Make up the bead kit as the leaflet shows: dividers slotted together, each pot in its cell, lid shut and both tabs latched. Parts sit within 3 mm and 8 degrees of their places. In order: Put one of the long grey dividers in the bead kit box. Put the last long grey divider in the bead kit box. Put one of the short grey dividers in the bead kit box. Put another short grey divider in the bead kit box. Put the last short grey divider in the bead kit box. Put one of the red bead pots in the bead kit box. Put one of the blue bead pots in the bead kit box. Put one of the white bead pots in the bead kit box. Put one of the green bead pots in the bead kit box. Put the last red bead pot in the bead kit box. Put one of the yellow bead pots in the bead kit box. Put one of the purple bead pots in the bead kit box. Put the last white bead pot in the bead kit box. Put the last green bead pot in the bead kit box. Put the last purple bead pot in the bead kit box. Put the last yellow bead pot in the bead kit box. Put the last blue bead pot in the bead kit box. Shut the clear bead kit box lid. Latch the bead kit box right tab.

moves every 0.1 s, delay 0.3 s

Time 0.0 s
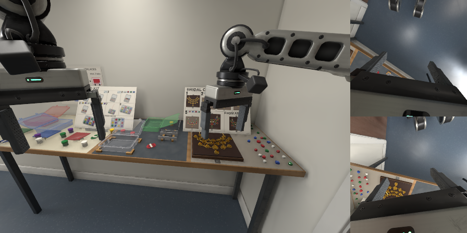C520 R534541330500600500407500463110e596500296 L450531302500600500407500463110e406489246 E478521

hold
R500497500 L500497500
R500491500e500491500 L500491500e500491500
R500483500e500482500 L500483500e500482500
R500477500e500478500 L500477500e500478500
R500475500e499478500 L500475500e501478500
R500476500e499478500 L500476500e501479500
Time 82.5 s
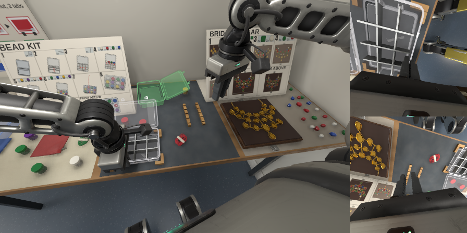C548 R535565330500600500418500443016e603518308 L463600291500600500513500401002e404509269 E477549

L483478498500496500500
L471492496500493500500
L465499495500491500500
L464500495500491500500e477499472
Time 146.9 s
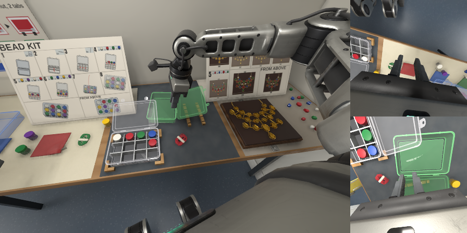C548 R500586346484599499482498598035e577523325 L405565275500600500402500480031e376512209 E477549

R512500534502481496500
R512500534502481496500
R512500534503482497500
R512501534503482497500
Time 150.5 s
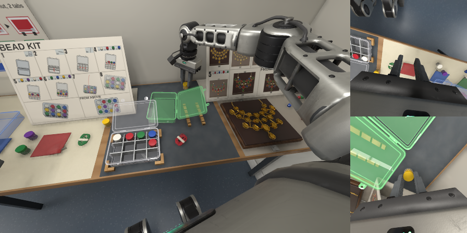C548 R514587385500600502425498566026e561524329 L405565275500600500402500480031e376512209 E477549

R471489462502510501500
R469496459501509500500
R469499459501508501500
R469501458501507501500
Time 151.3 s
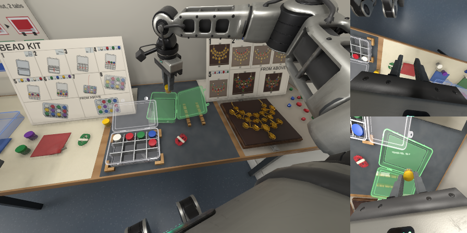C548 R492576357498600508447492585026e562517328 L405565275500600500402500480031e375512209 E477549

R468500458501507501500
R468499458501507501500
R469500459501507501500
R469500459501507501500
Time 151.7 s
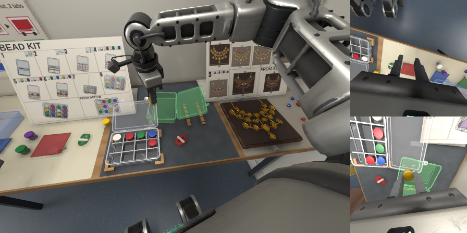C548 R477576336498599510458490590026e549514329 L405565275500600500402500480031e376512209 E477549

R468500458501507501500
R468501458501508501500
R470504461501509501500e462496487
R477514469502510502500
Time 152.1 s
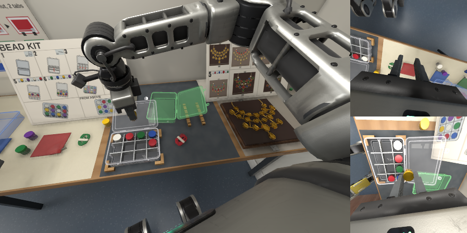C548 R464576320498599512467488594026e538513327 L405565275500600500402500480031e376512209 E477549

R485524479502511502500
R492526490501508501500
R497522497
R500512500500501501500
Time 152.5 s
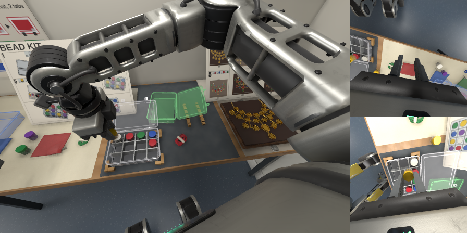C548 R453581305498599515481485597026e521512322 L405565275500600500402500480031e376512209 E477549

R501504500
hold
R500500500
hold
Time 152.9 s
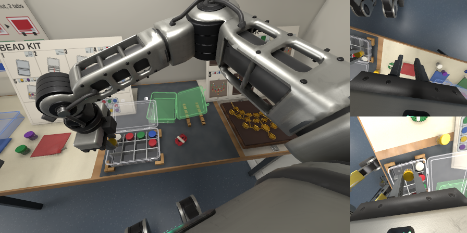C548 R452588303498599516487484598026e517517321 L405565275500600500402500480031e376512209 E477549

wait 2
R499507500
R498515501501500500500
R498517501
R500516500
R500512500
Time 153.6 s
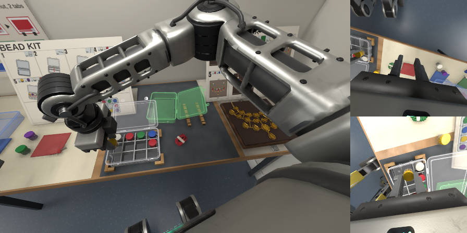C548 R451589303498599515486484598026e517517321 L405565275500600500402500480031e375512209 E477549

R500507500
R500503500
R500502500500500500511
hold
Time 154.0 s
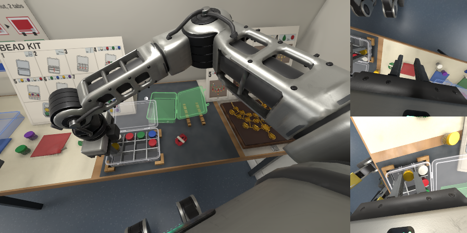C548 R451596303498599516486484598026e516521321 L405565275500600500402500480031e376512209 E477549

hold
hold
hold
hold
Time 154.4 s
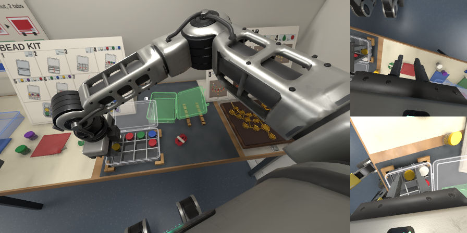C548 R451597303498599516486484598037e516522321 L405565275500600500402500480031e376512209 E477549

R500489500
R502479501
R510476507499501501500
R520478514497502502500
R531487522496503504500
R538495527496503505503
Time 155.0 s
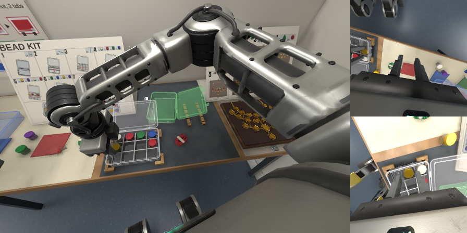C548 R451593303498599516486483598037e517519321 L405565275500600500402500480031e376512209 E477549

R541500530496504505500
R541501530495504504500
R542500530495503504500
R541500529495503505500e555502497
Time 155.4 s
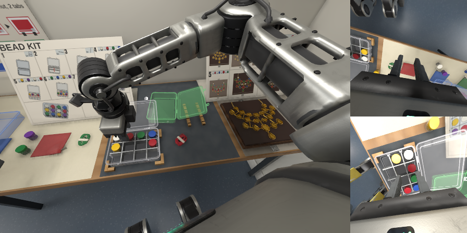C548 R464586312493599512491488599041e535516327 L405565275500600500402501480031e376512209 E477549

R540501529495504505500e554502493
R537502527496504504500e548506491
R528506520497503503500
R517509512
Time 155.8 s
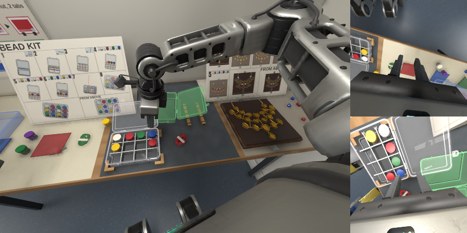C548 R482586325486599505497495600040e560518329 L405565275500600500402501480031e375512209 E477549

R508507506499501500500
hold
hold
hold
